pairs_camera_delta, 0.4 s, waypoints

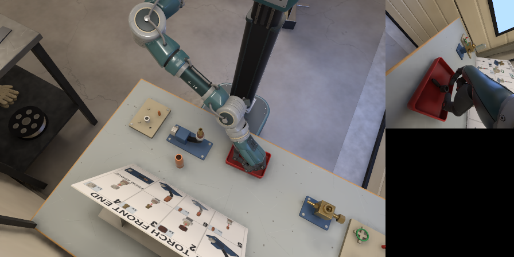R 172 123 869, -16 68 72, 86 45 -23, 12, tips 18 27 107, 18 64 108, 7 45 63, -10 42 56, -22 41 51. Camera 863, -1 -42 -91

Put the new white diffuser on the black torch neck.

position x=-18 y=-51 z=-88 rotation rx=-0.2 ry=+0.7 rz=+1.1 grip=+12 thumb thumb_x=-2 thumb_y=-7 thumb_z=+0 index index_x=-2 index_y=+9 index_z=+0 middle middle_x=+0 middle_y=-1 middle_z=+10 ring ring_x=+0 ring_y=-1 ring_z=+6 little little_x=+0 little_y=-1 little_z=+6
